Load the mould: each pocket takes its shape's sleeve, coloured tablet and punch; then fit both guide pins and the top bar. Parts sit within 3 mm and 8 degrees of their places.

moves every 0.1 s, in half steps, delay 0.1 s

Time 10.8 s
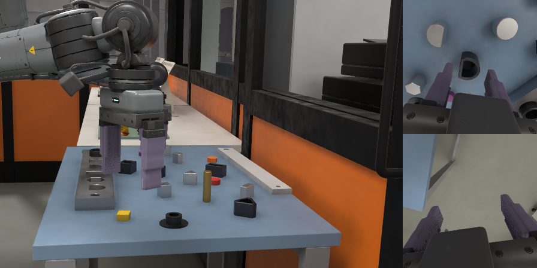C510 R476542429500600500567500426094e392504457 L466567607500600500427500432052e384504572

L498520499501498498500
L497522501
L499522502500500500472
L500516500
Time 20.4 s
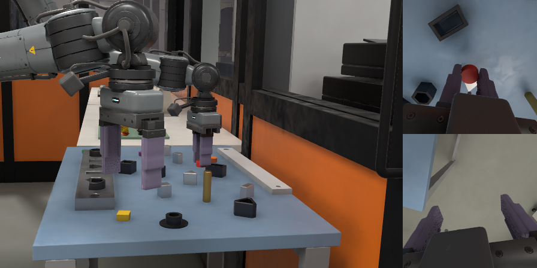C510 R476542429500600500567500426094e392504457 L497564561501600500544500410027e403499564

L388494554
L388498554
L386500557
L388502558
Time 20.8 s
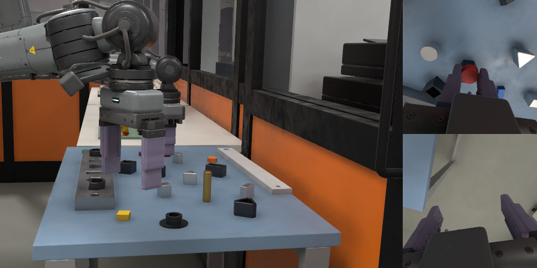C510 R476542429500600500567500426094e392504457 L472562573500600500545500411027e379505568

L389502556
L390500555
L391500553
L395500551
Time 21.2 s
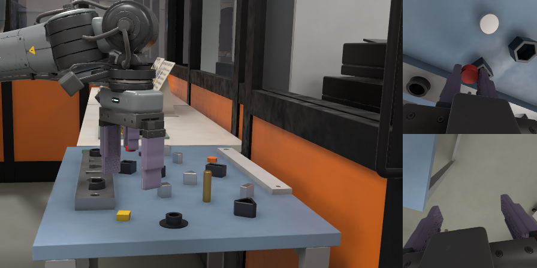C510 R476542429500600500567500426094e392504457 L447562586500600500545500411027e357503563

L404500547
L429502535
L456502524
L481500511
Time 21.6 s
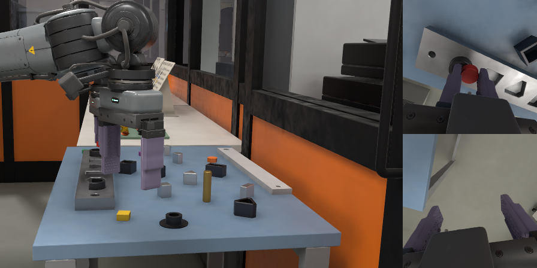C510 R476542429500600500567500426094e392504457 L429562595500600500545500411027e348500555

L495500504
L500500500
hold
hold
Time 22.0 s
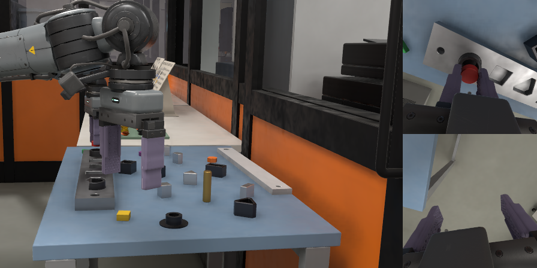C510 R476542429500600500567500426094e392504457 L427562596500600500545500411027e347500554

L500506500
L500514500
L500518500499500497500
L500518500499500497510
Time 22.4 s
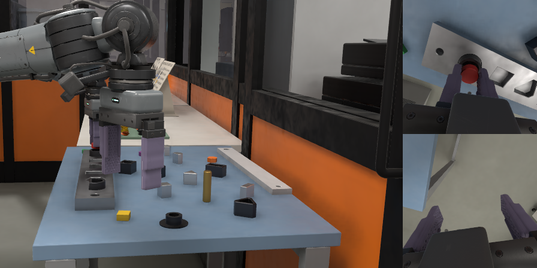C510 R476542429500600500567500426094e392504457 L427565596500600500545500411027e348500553

L500512500500500500508
L500506500
hold
hold
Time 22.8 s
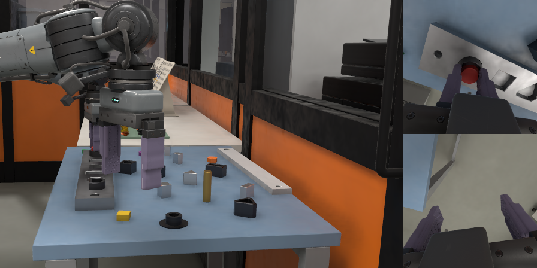C510 R476542429500600500567500426094e392504457 L427566596500600500545500411027e348500553

hold
hold
hold
hold
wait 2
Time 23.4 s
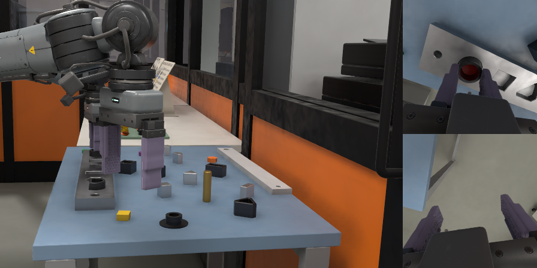C510 R476542429500600500567500426094e392504457 L427566596500600500545500411035e348500553

hold
L507492507
L517484518500498500500
L540484545500496500500
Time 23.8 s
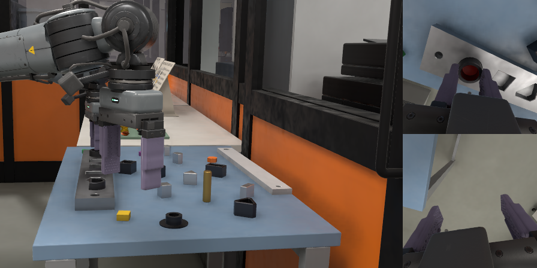C510 R476542429500600500567500426094e392504457 L429564598500600500546500411035e350501554

L562492569500494500504
L579496588500494500500
L583500593500494500500
L578506589502494501500
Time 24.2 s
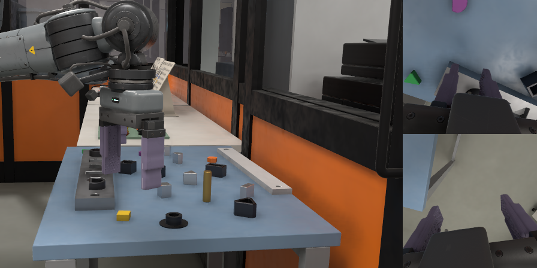C510 R476542429500600500567500426094e392504457 L445564616500600499549499413039e370505564

L568512578502494501500
L549514556500494500500
L529514533
L511510512
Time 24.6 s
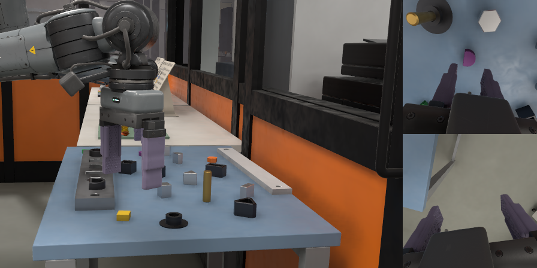C510 R476542429500600500567500426094e392504457 L457567629500600499553500415039e385504574

hold
L500500500
hold
L500502500
L500514500501498498500
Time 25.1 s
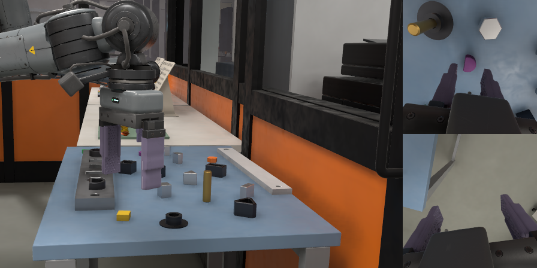C510 R476542429500600500567500426094e392504457 L457567629500600500553500415039e385503575

L501528498
L499534497500498500500
L500532500500498500472
L500522500
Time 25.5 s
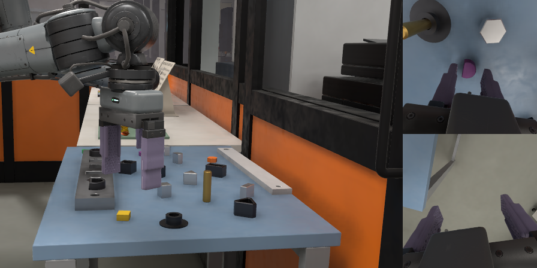C510 R476542429500600500567500426094e392504457 L457574629500600500554500416039e386503574

L500512500
hold
hold
L500500500
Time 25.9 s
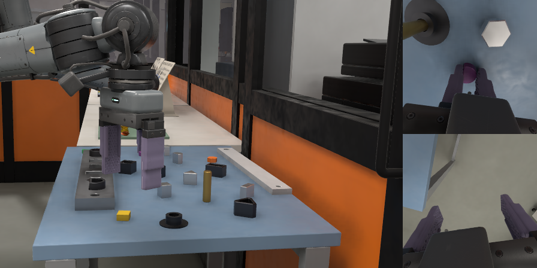C510 R476542429500600500567500426094e392504457 L457575629500600500554500416021e386503574

hold
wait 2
L500486500
L500470493500498500500
L498456467500490500500
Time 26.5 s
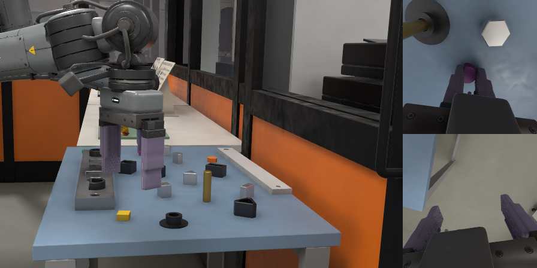C510 R476542429500600500567500426094e392504457 L457573629500600500554500416021e385503574

L493450438500482500500
L490458410500474500500
L489472392499468502500
L490486384499464502500
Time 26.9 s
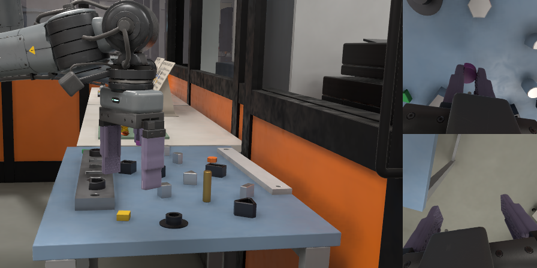C510 R476542429500600500567500426094e392504457 L455564613501600501567500426021e375505569

L489494382500464500500
L487498381498464499500
L487500381497464501500
L489500382497464501500
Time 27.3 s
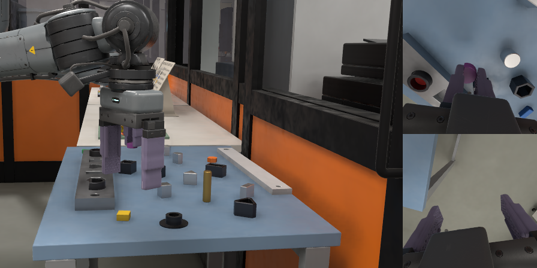C510 R476542429500600500567500426094e392504457 L452562587500600501585500447021e365504569

L490500384500464500500
L490500384500466500500
L490500384497466501500
L489500382497464501500
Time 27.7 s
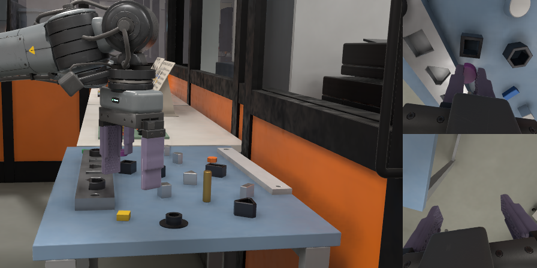C510 R476542429500600500567500426094e392504457 L450562561500600501596500472021e364504574

L489500382500464500500
L489500382500464500500
L489500385498466499500
L489500392497468501500
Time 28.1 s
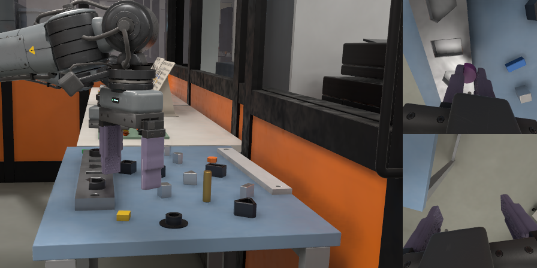C510 R476542429500600500567500426094e392504457 L447562535500600501600500500021e373504574

L490500405499470502500
L494498432500478500500
L497498460500488500500
L497500483
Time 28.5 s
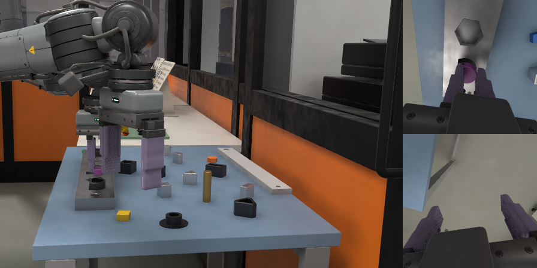C510 R476542429500600500567500426094e392504457 L445562517500600501598500519021e381504568

hold
L500500500
hold
L502502501
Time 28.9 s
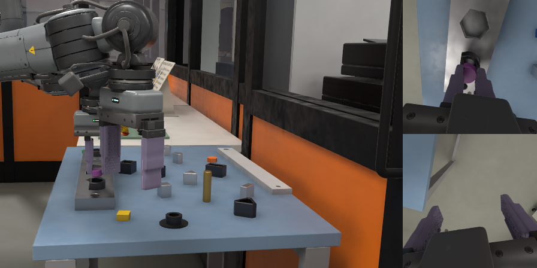C510 R476542429500600500567500426094e392504457 L445562515500600500598500520021e381504568

L502508501498498499500
L500514500
L498518499
L500516500501500498510
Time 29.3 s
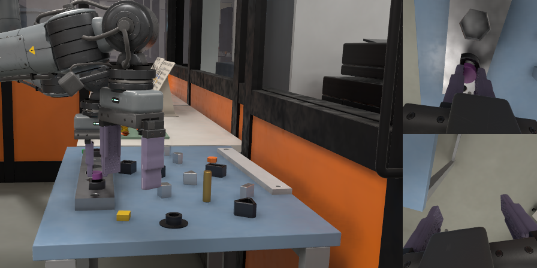C510 R476542429500600500567500426094e392504457 L445565515500600500598500521021e378505565

L500510500500500500508
L500504500500500500500
hold
hold
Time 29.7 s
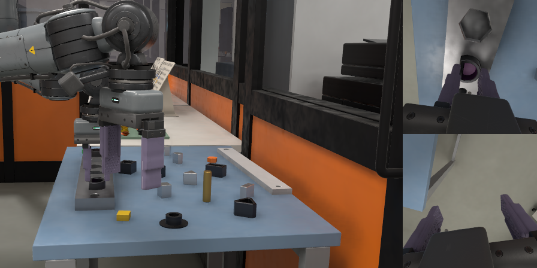C510 R476542429500600500567500426094e392504457 L445566515500600500598500521029e377505564

hold
hold
hold
L506492506500504500500
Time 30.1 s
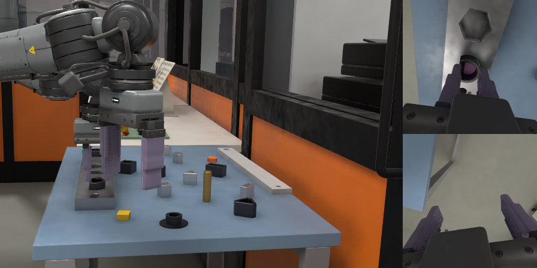C510 R476542429500600500567500426094e392504457 L445566515500600500598500521029e377505564

L515484514500514500500
L535486530500532500500
L553492547500550500517
L564496559500562500500
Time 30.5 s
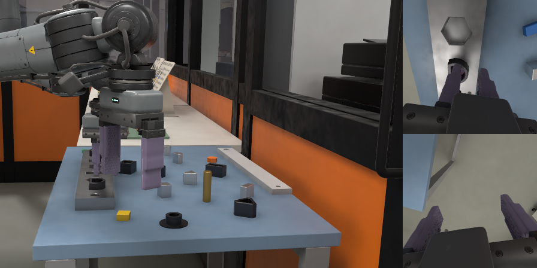C510 R476542429500600500567500426094e392504457 L453564522500600500600500497029e379504566

L570498565500568500500
L572500566500570500500
L573500564500570500500
L573498567501570498500
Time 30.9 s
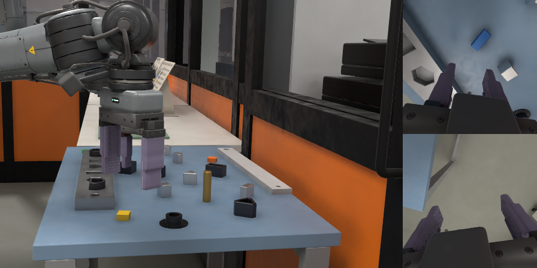C510 R476542429500600500567500426094e392504457 L468564536500600500585500447046e384504563

L573498567501572498500
L573500567500572500500
L574500565500570500500
L574500565501570498500
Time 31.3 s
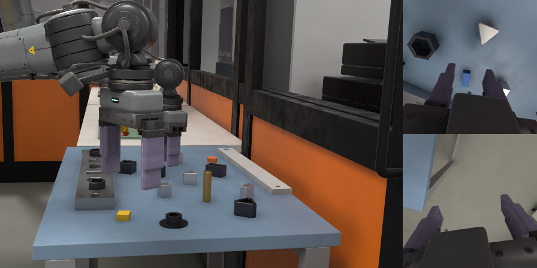C510 R476542429500600500567500426094e392504457 L485564551500600500544500410046e396502563

L573500567501570498500
L573502567500570500500
L572506566500568500500
L568510561500564500500
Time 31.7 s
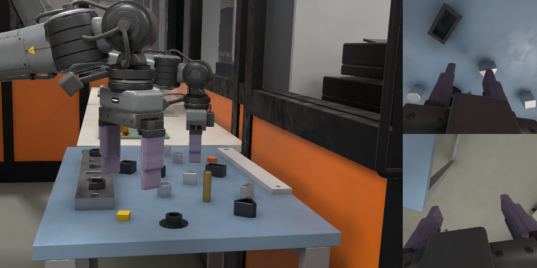C510 R476542429500600500567500426094e392504457 L501564566500600500491500400046e412495568

L558512554500558500500
L541510539499540497500
L525510524501524498500
L511506509500512500500
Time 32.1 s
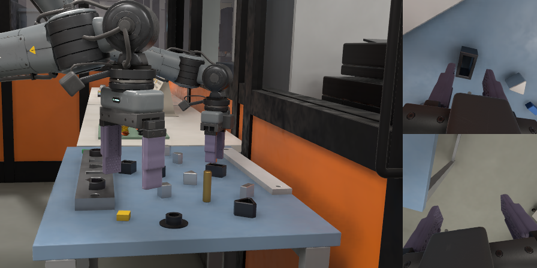C510 R476542429500600500567500426094e392504457 L511567575500600500459500409046e425487574

hold
L500500500
hold
L500502500
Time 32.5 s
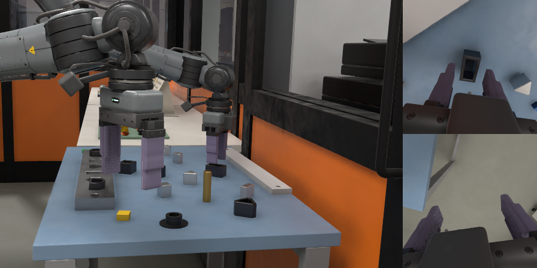C510 R476542429500600500567500426094e392504457 L512567575500600500458500409046e425486574

L500510500
L500520500500498500500
L500524500
L500522500501500498472
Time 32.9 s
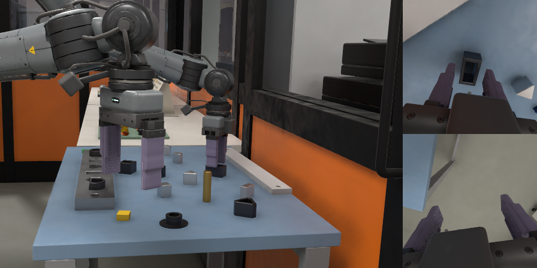C510 R476542429500600500567500426094e392504457 L511571575500600500459500409046e427485574

L500516500
L497510501
hold
L500500500
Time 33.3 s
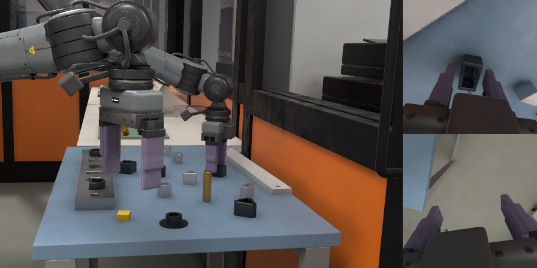C510 R476542429500600500567500426094e392504457 L511573575501600500459500409035e427485574

hold
hold
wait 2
L500486500
L493470496500498500500
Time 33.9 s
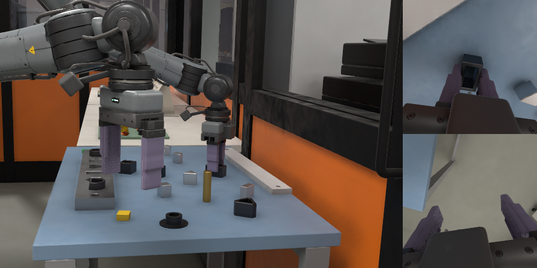C510 R476542429500600500567500426094e392504457 L511573575500600500458500409028e427485574

L466458487499490502500
L433456475499482502500
L404472464500478500500
L390490459500474500500
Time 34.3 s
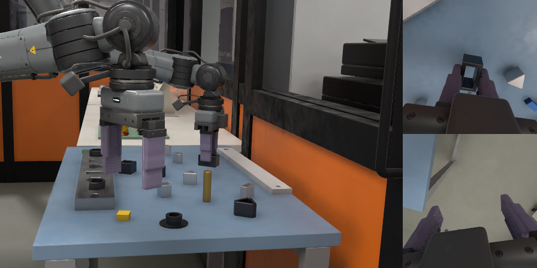C510 R476542429500600500567500426094e392504457 L501564571501600500467500406028e408497570

L387498457499472502500
L385500456501472503500
L386500454502472501500
L385500456500472500500
